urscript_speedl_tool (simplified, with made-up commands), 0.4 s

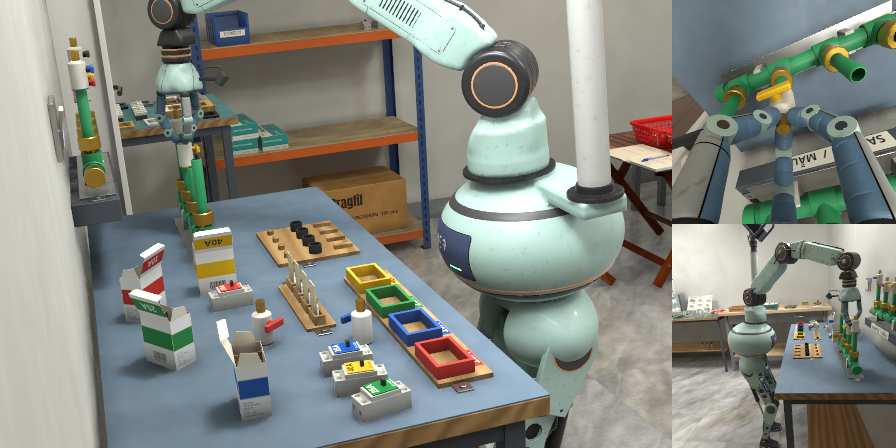R -340 360 1790, -4 100 -2, -58 -4 -81, 8, tips 0 -12 146, 10 6 146, -11 6 146. Base. Camera 574, -2 30 95, 100 8 0

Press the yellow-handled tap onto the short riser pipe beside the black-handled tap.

speedl(in_tool([0.000, 0.000, 0.029, 0.00, 0.00, 0.00]), a=5)
rq_move(217)
set_thumb([0.000, 0.017, -0.015])
set_index([-0.020, -0.015, -0.026])
set_middle([0.022, -0.005, -0.023])
set_base([0.000, 0.000, 0.000])
